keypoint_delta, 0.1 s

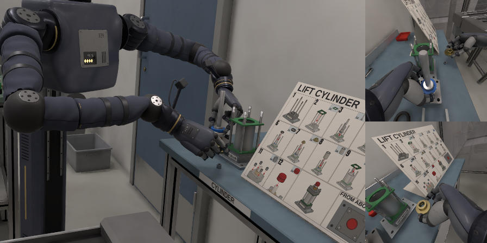R 131 363 1079, 58 61 53, 67 0 -74, 24, tips 15 20 125, 16 72 125, 6 45 63, -10 43 56, -22 41 51. L 150 353 1275, -34 87 -37, -73 0 68, 28, tips 16 -17 124, 15 -74 125, 6 -45 65, -10 -42 58, -22 -41 53. Base. Camera 427, 2 26 97, 100 -9 0

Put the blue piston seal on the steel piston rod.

R500500500510499489489499512t502513498i501487497m500500500r500500500l500500500 L500502500511500490489500510t502491499i501508499m500500500r500500500l500500499 B500500500
